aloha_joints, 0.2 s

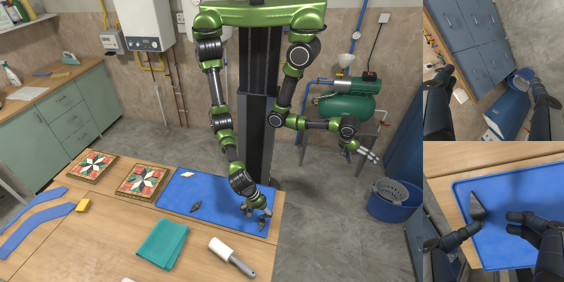R joints -29 30 58 35 -68 117, 579 126 895, 0 0 -100, -9 -100 0, 37, tips 0 -27 129, 12 27 131, -12 27 131. L joints 75 -18 124 -12 -100 -15, 156 585 951, 17 68 -71, -48 -58 -66, 126, tips 0 75 145, 12 -74 147, -12 -74 147. Torso joints 728. Base. Camera 1182 211 1874, -70 -30 -65, -32 94 -9
[1.300, -0.308, 2.156, -0.215, -1.744, -0.270, 1.00, 0.000, 0.075, 0.145, 0.012, -0.074, 0.147, -0.012, -0.074, 0.147, -0.511, 0.528, 1.020, 0.608, -1.180, 2.047, 0.29, 0.000, -0.027, 0.129, 0.012, 0.027, 0.131, -0.012, 0.027, 0.131, 0.728, 0.000, 0.000, 0.000]

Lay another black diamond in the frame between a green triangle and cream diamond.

[1.301, -0.309, 2.158, -0.214, -1.744, -0.271, 1.00, 0.000, 0.075, 0.145, 0.012, -0.074, 0.147, -0.012, -0.074, 0.147, -0.547, 0.640, 0.787, 0.659, -1.095, 1.931, 0.29, 0.000, -0.027, 0.129, 0.012, 0.027, 0.131, -0.012, 0.027, 0.131, 0.728, 0.000, 0.000, 0.000]
